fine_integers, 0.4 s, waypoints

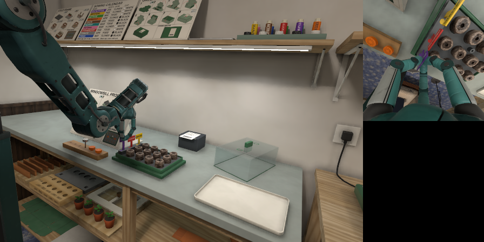R 136 466 108, -2 1 -100, 91 -40 -3, 1, tips 0 -11 153, 7 4 152, -7 4 152. Base. Camera 475 -395 421, -9 97 -24, 99 11 7
13557,46567,10818,-26127,-17027,212,117,0,-1121,15267,680,393,15170,-657,379,15196,0,0,0

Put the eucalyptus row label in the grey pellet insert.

13550,46485,9766,-26126,-17028,213,0,-100,-423,14868,181,-207,14767,-247,-226,14816,-3,-1,-2
